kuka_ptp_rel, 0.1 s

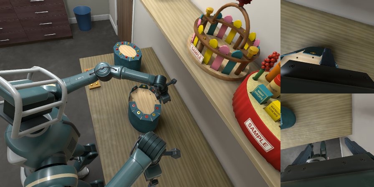R joints -14 140 38 91 -41 100 -151, 385 -288 413, 0 0 -100, 0 -100 0, 110. L joints 104 7 -105 43 -83 75 -143, 679 88 202, 34 0 -94, 0 -100 0, 0. Torso joints 344. Base. Camera 263 -437 1080, 26 56 -79, 94 -33 7

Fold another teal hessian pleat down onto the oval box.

R: PTP_REL {A1 0.04, A2 -0.08, A3 -0.02, A4 0.03, A5 -0.03, A6 0.01, A7 -0.02}
L: PTP_REL {A1 0.56, A2 3.16, A3 -0.24, A4 4.10, A5 -0.41, A6 -0.39, A7 0.89}
